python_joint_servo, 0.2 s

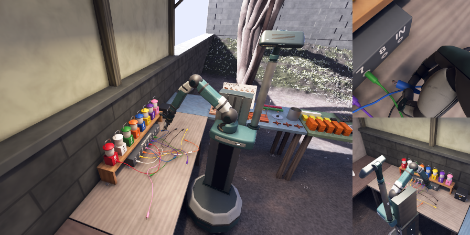R joints 94 48 104 11 75, 58 -548 852, 57 -12 -81, -79 -32 -51, 1, tips 19 34 106, 19 56 108, 7 45 63. Torso joints 688. Base. Camera 1144 123 1752, -77 -38 -51, -45 89 2
arm.servo_j([1.641, 0.836, 1.824, 0.188, 1.302])
arm.gripper.move(0.001)
arm.move_thumb(0.019, 0.034, 0.106)
arm.move_index(0.019, 0.056, 0.108)
arm.move_middle(0.007, 0.045, 0.063)
torso.move(0.688)
base.move(0.000, 0.000, 0.000)

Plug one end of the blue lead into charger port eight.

arm.servo_j([1.664, 0.954, 1.803, 0.011, 1.538])
arm.gripper.move(0.000)
arm.move_thumb(0.020, 0.046, 0.100)
arm.move_index(0.021, 0.045, 0.102)
